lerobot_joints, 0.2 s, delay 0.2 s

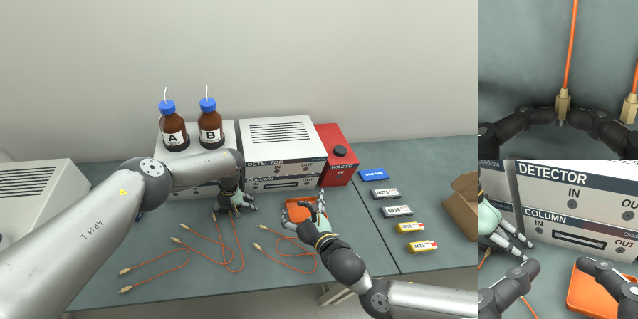R joints 8 62 -74 124 46 -29 118, 472 -213 165, 89 21 -41, 30 -94 14, 36, tips 0 -28 145, 23 101 131, 0 26 146, -23 101 131. L joints 71 -11 -126 38 -55 12 70, 570 -16 2, 0 0 -100, -18 98 0, 7, tips 0 16 129, 23 -99 133, 0 -8 130, -23 -99 132. Torso joints 853. Base. Camera 133 -10 798, 66 -6 -75, -10 -100 0
{"right_j1.pos": 8.1, "right_j2.pos": 62.1, "right_j3.pos": -73.9, "right_j4.pos": 123.8, "right_j5.pos": 45.9, "right_j6.pos": -28.7, "right_j7.pos": 118.4, "right_grip.pos": 29, "right_thumb_x.pos": 0.0, "right_thumb_y.pos": -27.7, "right_thumb_z.pos": 145.1, "right_index_x.pos": 23.0, "right_index_y.pos": 100.7, "right_index_z.pos": 130.9, "right_middle_x.pos": 0.0, "right_middle_y.pos": 26.0, "right_middle_z.pos": 146.3, "right_ring_x.pos": -23.0, "right_ring_y.pos": 100.7, "right_ring_z.pos": 130.9, "left_j1.pos": 71.2, "left_j2.pos": -11.2, "left_j3.pos": -125.8, "left_j4.pos": 38.2, "left_j5.pos": -55.1, "left_j6.pos": 11.7, "left_j7.pos": 69.6, "left_grip.pos": 6, "left_thumb_x.pos": 0.0, "left_thumb_y.pos": 16.4, "left_thumb_z.pos": 128.6, "left_index_x.pos": 23.0, "left_index_y.pos": -98.7, "left_index_z.pos": 132.5, "left_middle_x.pos": 0.0, "left_middle_y.pos": -8.4, "left_middle_z.pos": 129.6, "left_ring_x.pos": -23.0, "left_ring_y.pos": -98.9, "left_ring_z.pos": 132.4, "t1.pos": 853.4, "forward.pos": 0.0, "left.pos": 0.0, "turn_left.pos": 0.0}

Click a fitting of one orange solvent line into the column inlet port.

{"right_j1.pos": 8.1, "right_j2.pos": 62.1, "right_j3.pos": -73.9, "right_j4.pos": 123.9, "right_j5.pos": 46.0, "right_j6.pos": -28.7, "right_j7.pos": 118.3, "right_grip.pos": 29, "right_thumb_x.pos": 0.0, "right_thumb_y.pos": -27.7, "right_thumb_z.pos": 144.4, "right_index_x.pos": 23.0, "right_index_y.pos": 103.1, "right_index_z.pos": 128.6, "right_middle_x.pos": 0.0, "right_middle_y.pos": 26.3, "right_middle_z.pos": 146.4, "right_ring_x.pos": -23.0, "right_ring_y.pos": 103.1, "right_ring_z.pos": 128.6, "left_j1.pos": 73.3, "left_j2.pos": -8.5, "left_j3.pos": -120.3, "left_j4.pos": 43.2, "left_j5.pos": -59.2, "left_j6.pos": 7.5, "left_j7.pos": 68.9, "left_grip.pos": 0, "left_thumb_x.pos": 0.0, "left_thumb_y.pos": 11.4, "left_thumb_z.pos": 126.6, "left_index_x.pos": 23.0, "left_index_y.pos": -91.1, "left_index_z.pos": 138.7, "left_middle_x.pos": 0.0, "left_middle_y.pos": -2.9, "left_middle_z.pos": 127.6, "left_ring_x.pos": -23.0, "left_ring_y.pos": -93.8, "left_ring_z.pos": 136.3, "t1.pos": 853.2, "forward.pos": 0.0, "left.pos": 0.0, "turn_left.pos": 0.0}
